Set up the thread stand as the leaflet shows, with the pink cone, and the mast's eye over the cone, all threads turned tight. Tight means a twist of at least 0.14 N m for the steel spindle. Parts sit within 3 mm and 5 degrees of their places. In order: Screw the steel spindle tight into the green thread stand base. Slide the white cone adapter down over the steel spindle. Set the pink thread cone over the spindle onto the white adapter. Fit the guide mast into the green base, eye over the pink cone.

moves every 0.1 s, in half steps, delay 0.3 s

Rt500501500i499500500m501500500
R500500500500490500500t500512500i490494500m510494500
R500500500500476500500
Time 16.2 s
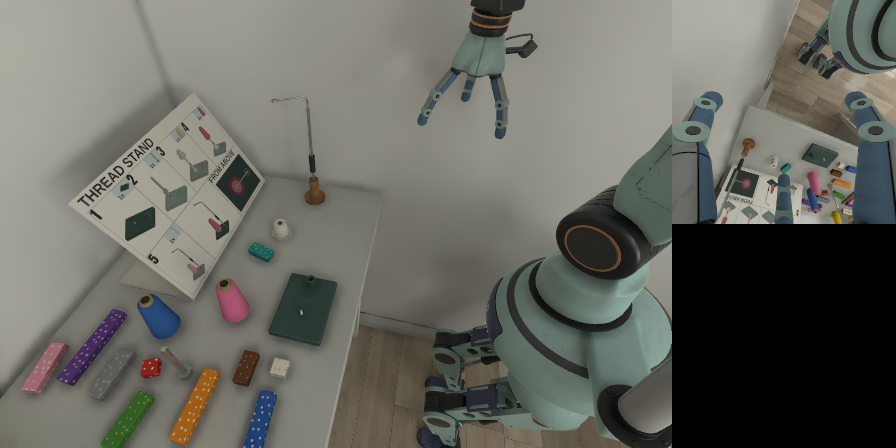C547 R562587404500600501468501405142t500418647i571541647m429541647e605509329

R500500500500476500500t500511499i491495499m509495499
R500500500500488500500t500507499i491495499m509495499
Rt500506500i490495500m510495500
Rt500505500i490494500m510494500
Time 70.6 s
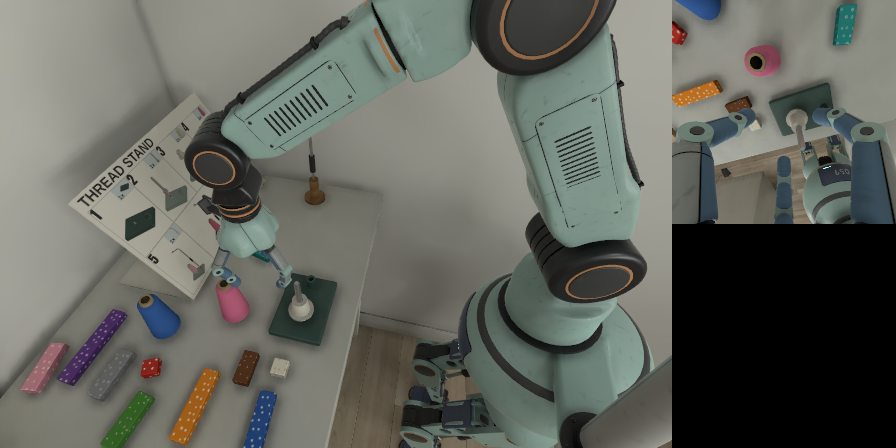C547 R463626339501600499588499547074t500455647i539523647m461523647e541522335

R450524507
R475514504
hold
hold
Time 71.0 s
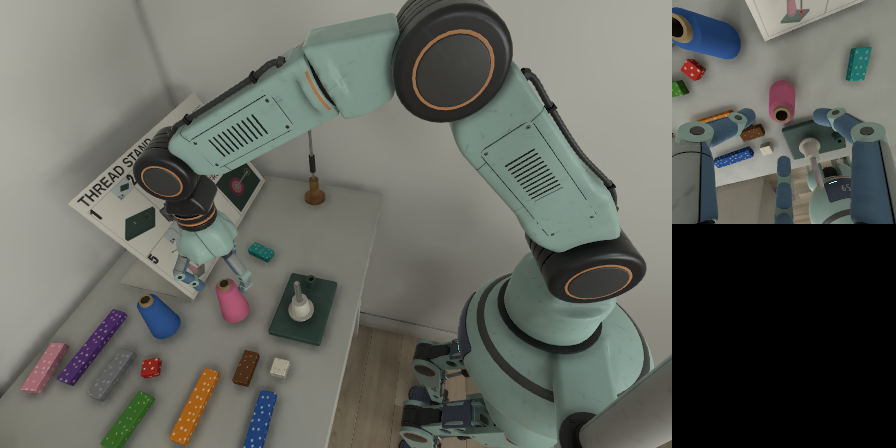C547 R446632340501600500588499547074t500455647i539523647m461523647e526534336

hold
R504516501t500505500i496497500m504497500
R506536502
R504550501t500505500i496497500m504498500
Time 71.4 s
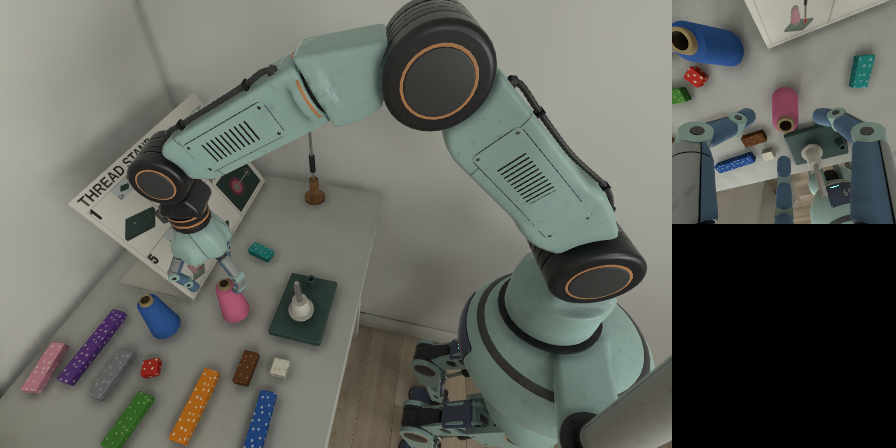C547 R444633341500600500588500547074t500455647i539523647m461523647e524536336

R502552501t500505500i495497500m505498500
R502548501t500505500i495498500m505498500
R500536500t500505500i495498500m504497500
R500520500t500505500i495497500m504497500
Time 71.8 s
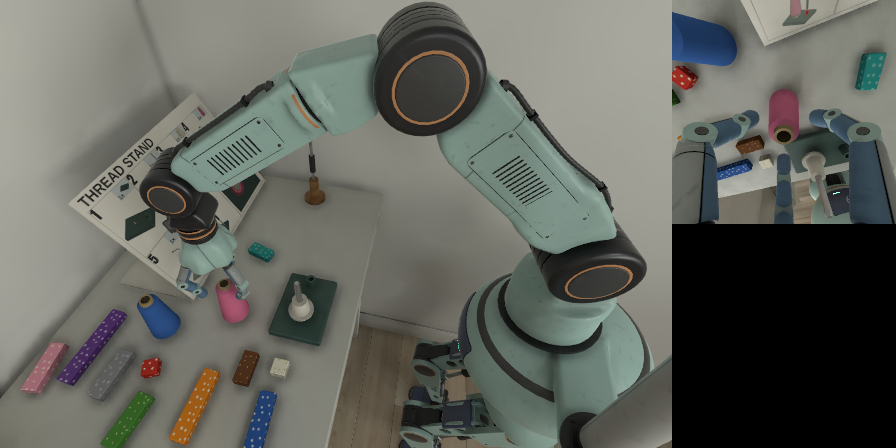C547 R445641341500600500588500547065t500460647i535520647m464520647e522538336

Rt500505500i495497500m504497500
Rt500505500i495497500m505498500
Rt500505500i495497500m505498500
Rt500505500i495497500m505498500
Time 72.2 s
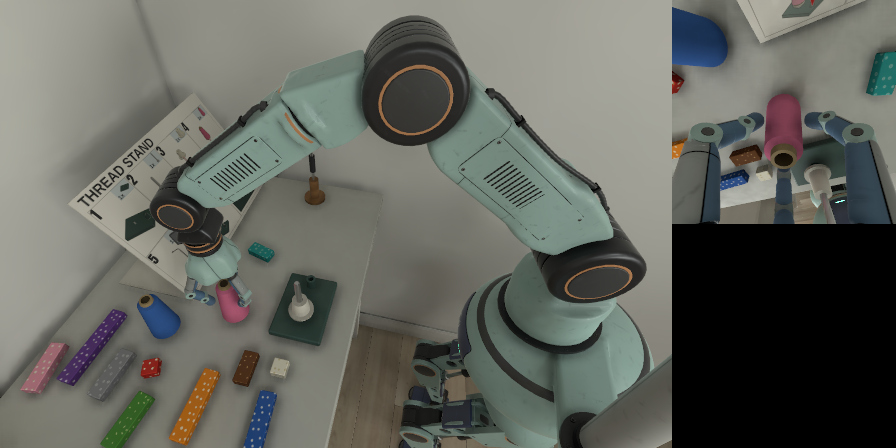C547 R445648341500600500588500547052t500467647i529517647m469517647e520541337

Rt500505500i495497500m504497500
Rt500501500i498499500m504497500
Rt500502499i497498499m503498499
Rt500506497i491495496m508495496
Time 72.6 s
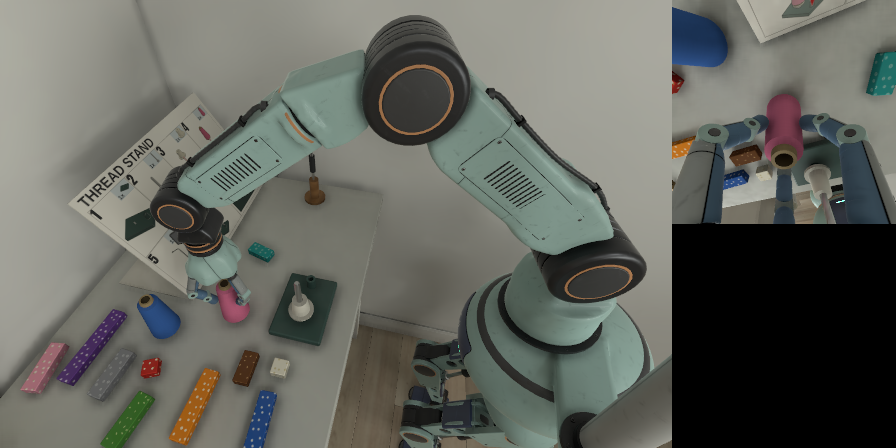C547 R445648341500600500588500547041t500472647i524514647m475515647e520541337

Rt500511496i487492494m512493495
Rt500509497i490494495m509495496
Ri490494496
R500496500
R500472500
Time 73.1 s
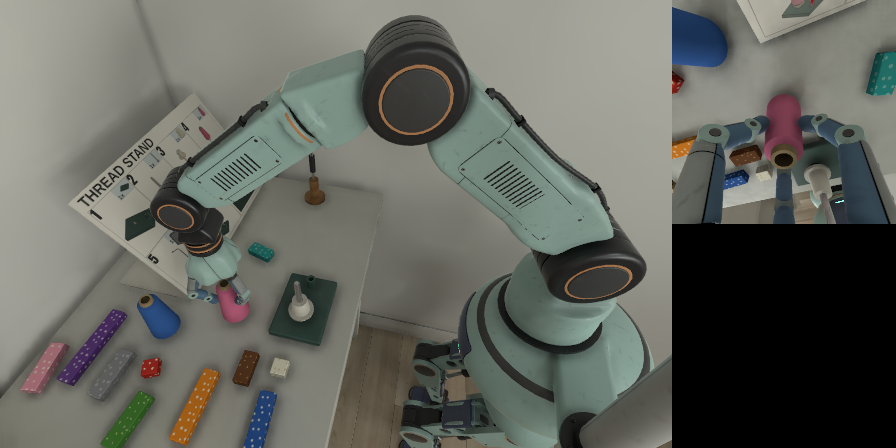C547 R445648341500600500588500547038t500473646i523513646m476514646e520541337

R503444499
R513424499
R528412500t500509497i489493495m510494496
R546416498t500510497i487493495m512493496
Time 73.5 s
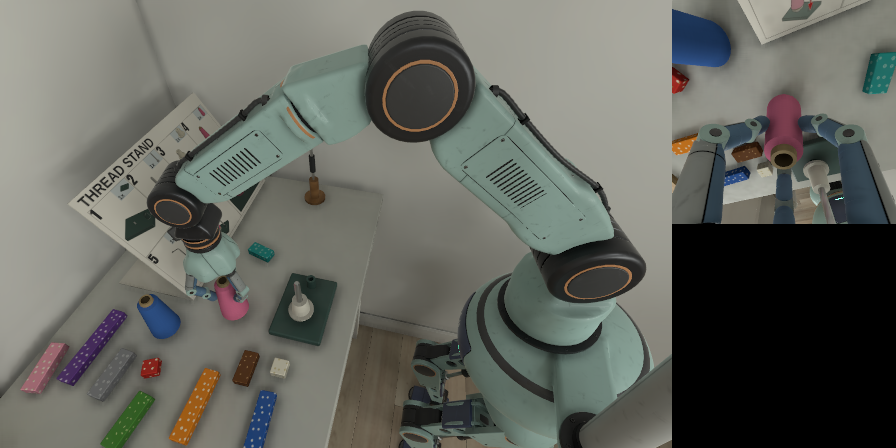C547 R445644341500600500588500547038t500473646i523513646m476514646e521540337

R559422496t500511496i486492494m513492495
R572430495
R579440493
R584454491
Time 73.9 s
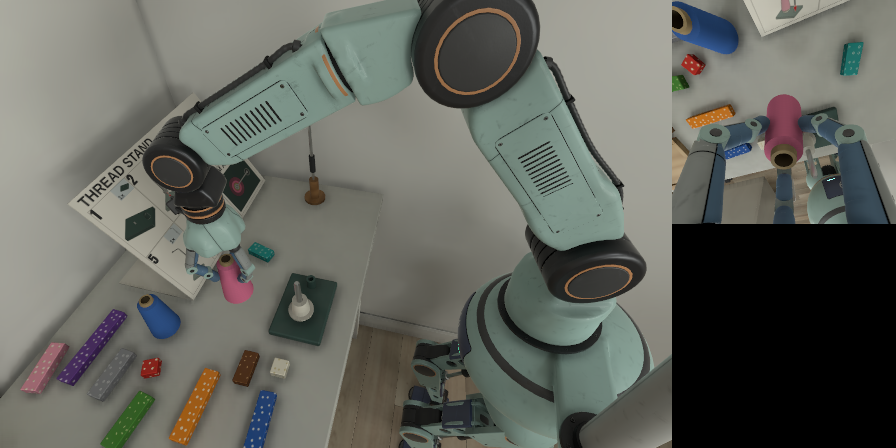C547 R453626340500600500588500547037t500474646i523513646m477514646e531530336

R586466491
R577480492
R558492494
R529498496
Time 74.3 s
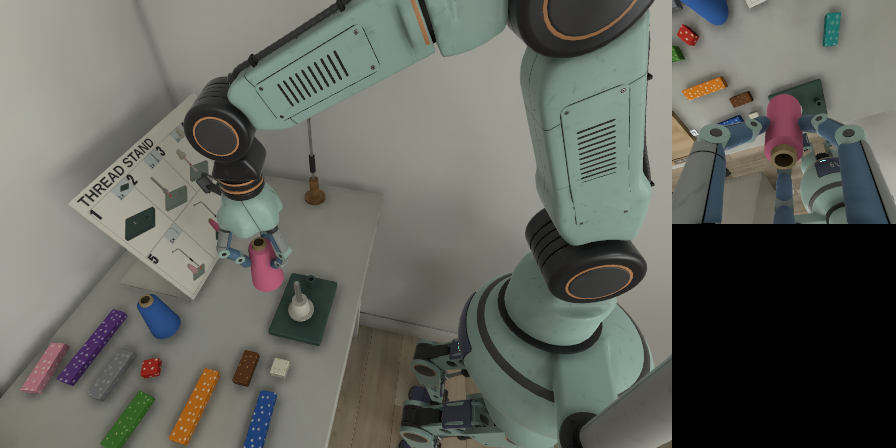C547 R470614339499600500588500547037t500474646i523513646m477514646e548518335

hold
R500500500
hold
hold
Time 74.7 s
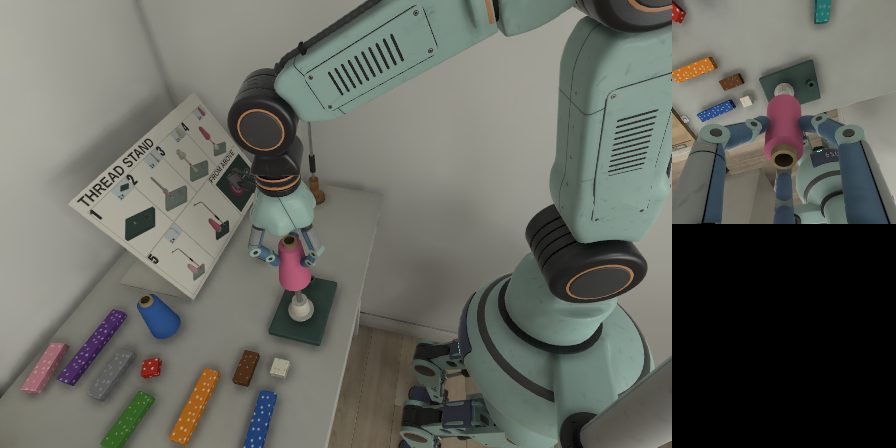C547 R480612338500600500588500547037t500474646i523513646m477514646e560513335

R499502502498500499500
R500504504496500499500
R501506503
R500508500
R500510500
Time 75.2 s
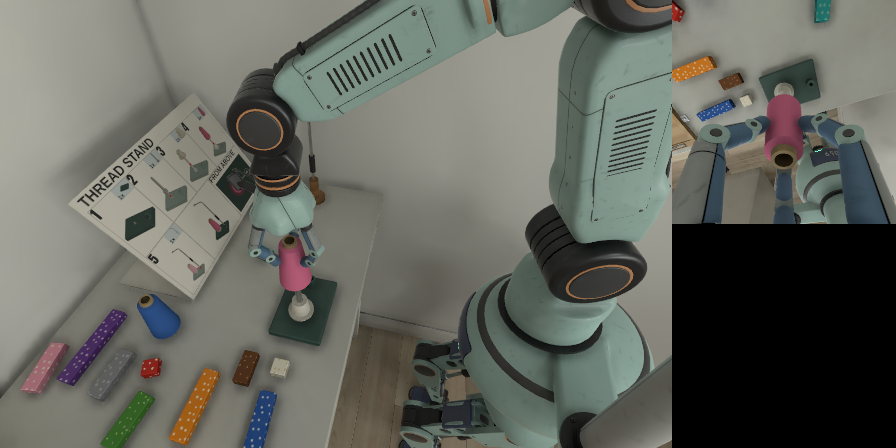C547 R481612338500600499588500547037t500474646i523513646m477514646e559514335

R500514500
R500530500
R500548500
R500562500
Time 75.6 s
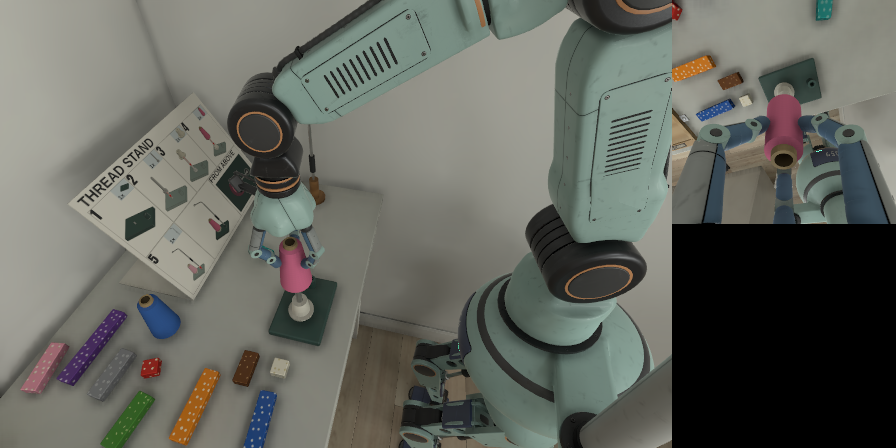C547 R481614338501600499588500547037t500474646i523513646m477514646e558514335

R500570500
R500566500
R500560500
R502546501
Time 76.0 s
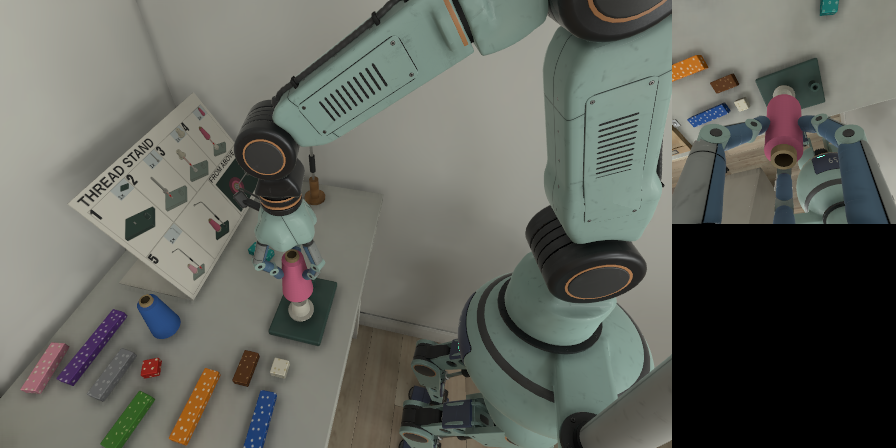C547 R481624338501600499588500547037t500474646i523513646m477514646e554516335

R502530501
R500514500
hold
hold
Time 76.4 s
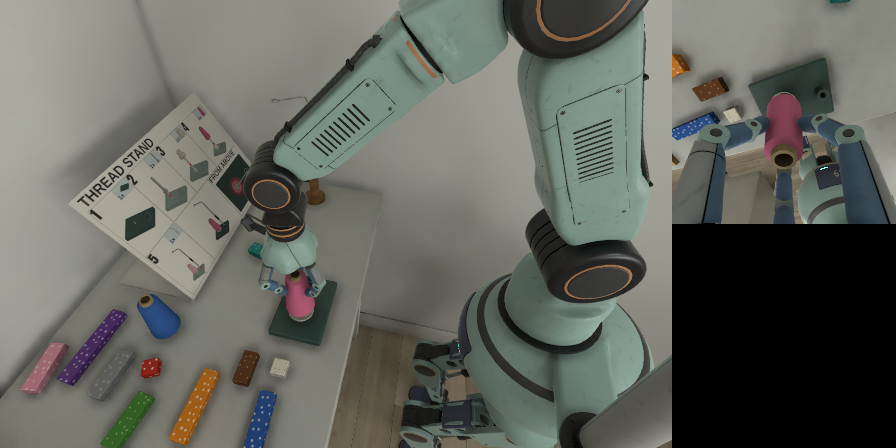C547 R481638338501600498588500547037t500474646i523513646m477514646e546519336

Rt500508497i490494496m510494496
Rt500503499i496498499m503498499
Rt500499500i501501500m499501500
Rt500497500i503502500m497502500
Rt500495500i504502500m496502500
hold
Ri503501500
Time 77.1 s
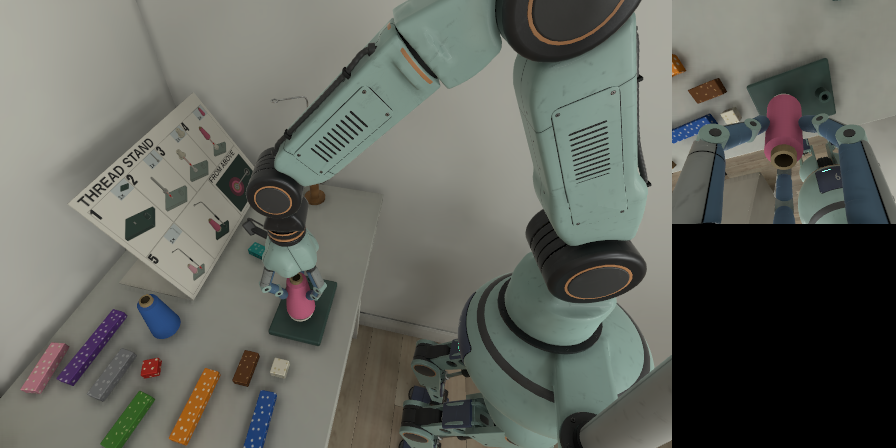C547 R481639338501600499588500547040t500472646i524514647m475515647e546520336

hold
Rt500499500
hold
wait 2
R500494500
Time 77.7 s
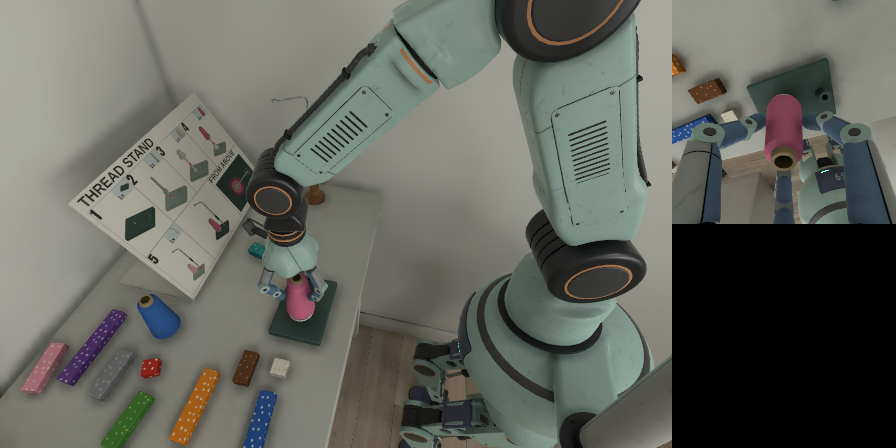C547 R480639338501600498588500547049t500467646i528516646m472517647e546520336

R500468500
R501440503500496500500
R500422511500480500500
R500418523500462500500
R499422542499444502500
R499428559499430502500
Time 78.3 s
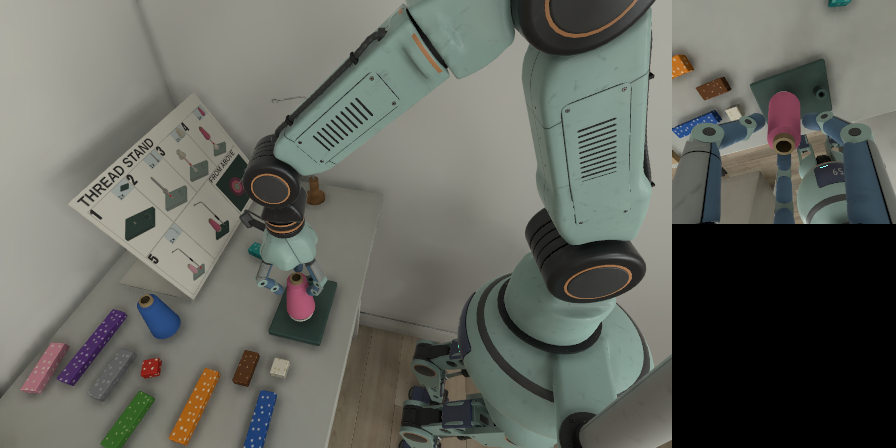C547 R481632338501600499588500548049t500467646i528516646m472517647e550518336

R499438572500424500500
R499444578500422500500
R499450583499424502500
R500452585499424502500
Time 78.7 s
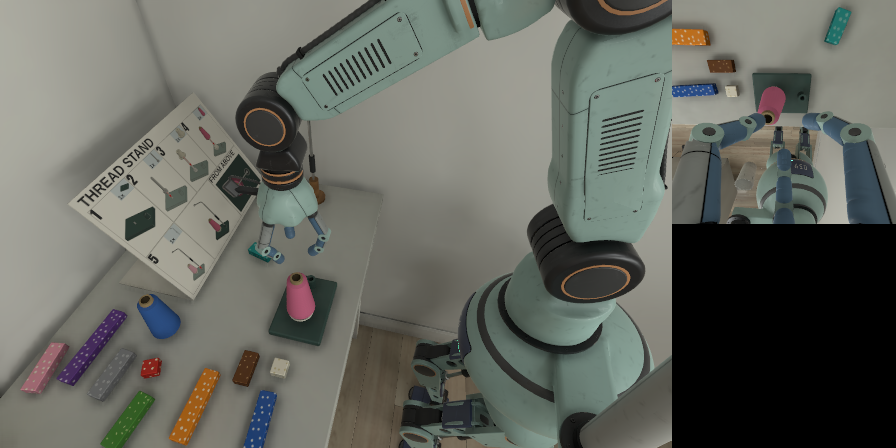C547 R481613349500600499557501582049t500467646i528516646m472517647e559514337

R500454587502422501500
R500458587502424501500
R500458587500422500500
R500460587500422500500
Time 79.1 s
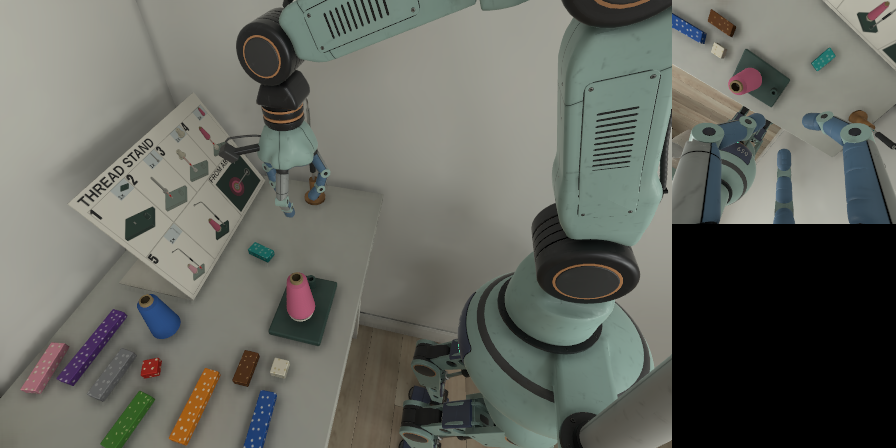C547 R481602368500600498502502600049t500467646i528516646m472517647e559514341

R500460587501424503500
R501460590501422503500
R501462590502422501500
R500464592502424501500
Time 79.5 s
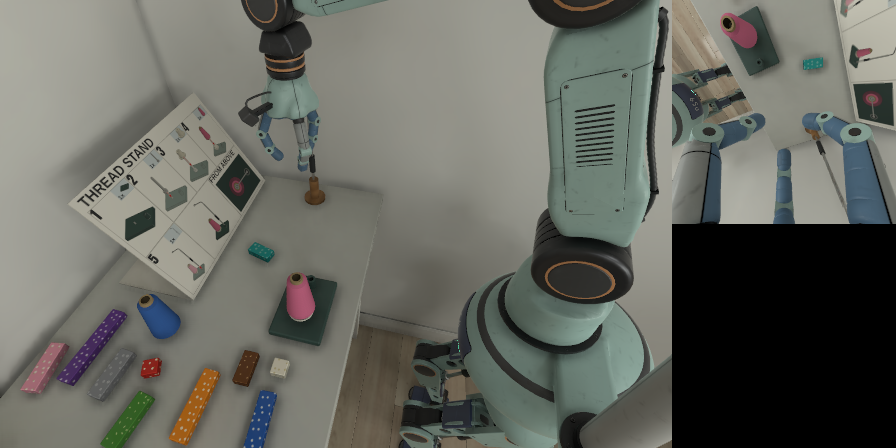C547 R481594384501600499453501588049t500467646i528516646m472517647e557516345

R501470594502424501500
R502478592502424501500
R502492592502424501500
R502506592499426502500
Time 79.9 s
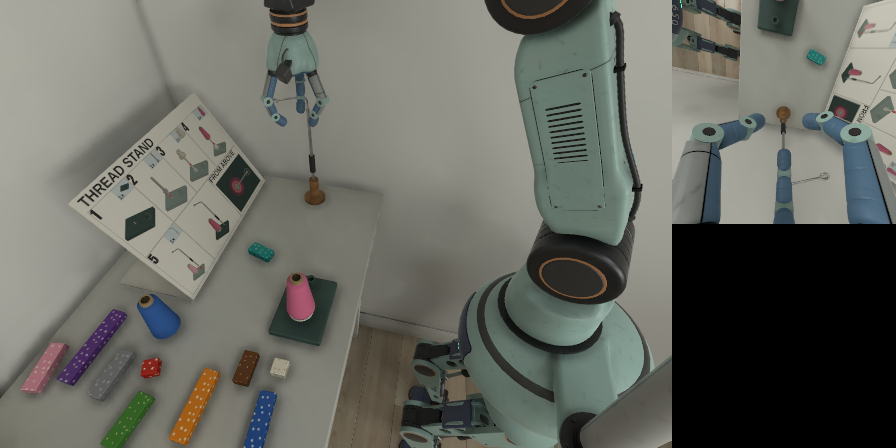C547 R481585404500600499412500548049t500467646i528516646m472517647e552520354

R501514573500442500500
R502516552502456501500
R502510524502476501500
hold
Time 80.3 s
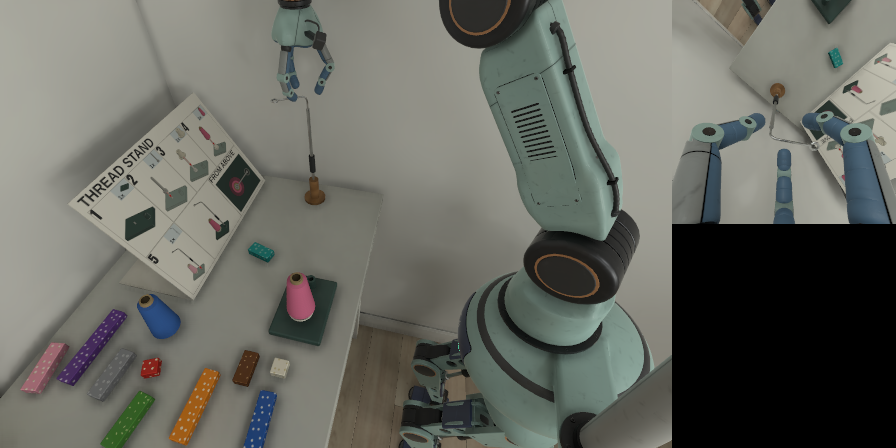C547 R482582425500600499400500493049t500467646i528516646m472517647e545528366

hold
hold
R503530499t500504500i496498500m504497500
R505562498
